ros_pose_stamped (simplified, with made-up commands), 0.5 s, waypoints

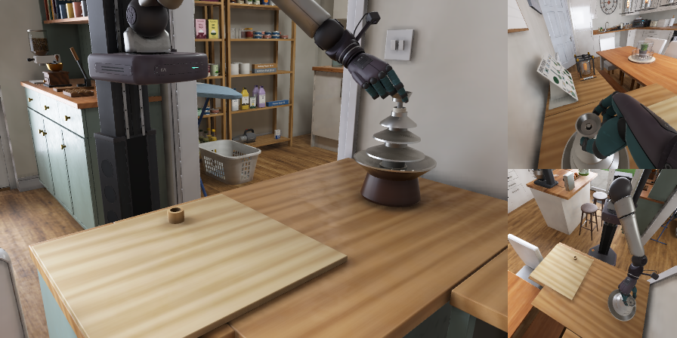R 754 176 258, 52 41 -75, 66 -75 4, 23, tips 16 20 124, 15 71 125, 7 45 63, -10 43 56, -21 41 51. Camera 1086 -808 393, -59 75 -31, 79 62 0
pose: {position: {x: 0.7543, y: 0.1763, z: 0.2581}, orientation: {x: -0.872, y: -0.336, z: -0.341, w: 0.106}}
gripper: {position: 0.0232}
thumb: {thumb_x: 0.0157, thumb_y: 0.0200, thumb_z: 0.1242}
index: {index_x: 0.0151, index_y: 0.0711, index_z: 0.1252}
middle: {middle_x: 0.0066, middle_y: 0.0454, middle_z: 0.0634}
ring: {ring_x: -0.0098, ring_y: 0.0434, ring_z: 0.0563}
little: {little_x: -0.0214, little_y: 0.0413, little_z: 0.0514}

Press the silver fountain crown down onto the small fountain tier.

pose: {position: {x: 0.7544, y: 0.1766, z: 0.2790}, orientation: {x: -0.871, y: -0.336, z: -0.341, w: 0.106}}
gripper: {position: 0.0386}
thumb: {thumb_x: 0.0147, thumb_y: 0.0103, thumb_z: 0.1241}
index: {index_x: 0.0151, index_y: 0.0831, index_z: 0.1252}
middle: {middle_x: 0.0066, middle_y: 0.0433, middle_z: 0.0740}
ring: {ring_x: -0.0097, ring_y: 0.0397, ring_z: 0.0644}
little: {little_x: -0.0206, little_y: 0.0394, little_z: 0.0584}
